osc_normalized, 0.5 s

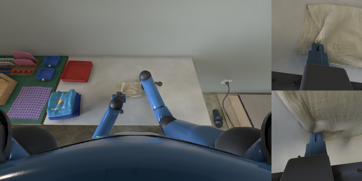R 502 -111 19, 1 -24 -97, 100 3 0, 2. L 474 121 22, 66 2 -75, 2 -100 0, 2. Base. Camera 94 1 813, 47 0 -88, 1 -100 0

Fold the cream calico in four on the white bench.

[-0.016, -0.005, 0.000, 0.002, -0.002, -0.001, 0.75, 0.006, 0.017, -0.006, 0.000, 0.005, -0.002, 0.71, 0.000, 0.000, 0.000]
